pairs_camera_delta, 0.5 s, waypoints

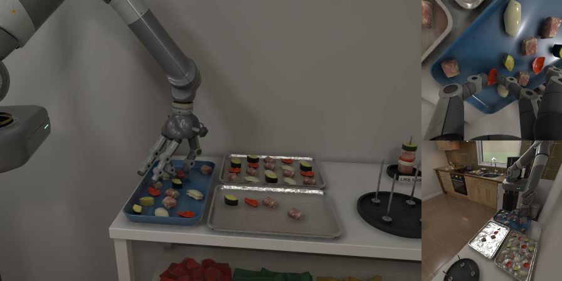R -91 84 1069, -6 95 30, -76 15 -64, 15, tips 0 -20 175, 30 111 167, 0 18 178, -30 115 165. Base. Camera 491, -1 -94 -35

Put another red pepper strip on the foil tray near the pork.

position x=+28 y=-22 z=-20 rotation rx=-0.2 ry=-18.2 rz=-6.7 grip=-15 thumb thumb_x=+0 thumb_y=+2 thumb_z=+0 index index_x=+0 index_y=+0 index_z=+0 middle middle_x=+0 middle_y=-4 middle_z=-2 ring ring_x=+0 ring_y=+1 ring_z=+0 | base forward=+0 left=+0 turn_left=+0.0
